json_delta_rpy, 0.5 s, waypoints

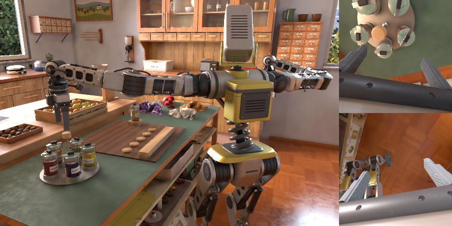R 295 -360 228, 0 0 -100, 0 -100 0, 110. L 32 748 237, 0 1 -100, -94 -34 0, 110. Base. Camera -998 619 555, 92 -27 -28, -28 -96 1

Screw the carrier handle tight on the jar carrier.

{"left": {"position": {"x": -34.0, "y": 3.9, "z": 18.9}, "rotation": {"roll": 0.0, "pitch": -0.1, "yaw": 20.9}}, "base": {"forward": 0.0, "left": -0.1, "turn_left": 0.0}}
